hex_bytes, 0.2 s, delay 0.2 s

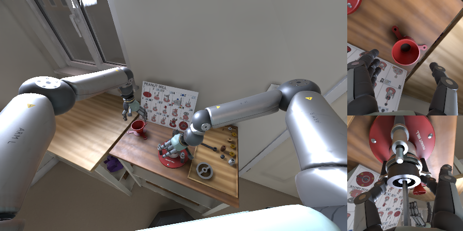R 2 580 346, -33 87 37, -77 -1 -64, 67, tips 0 -46 145, 23 84 143, 0 39 147, -23 77 145. L -248 554 521, 0 100 1, -100 0 -9, 113, tips 0 66 145, 23 -65 147, 0 -65 147, -23 -65 147. Base. Camera 699, 0 71 70, 100 0 0

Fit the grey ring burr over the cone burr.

80B8088138008008009738008008008008008008008008008008008008058027FD800800800185800800800800800800800800800800800800800800800
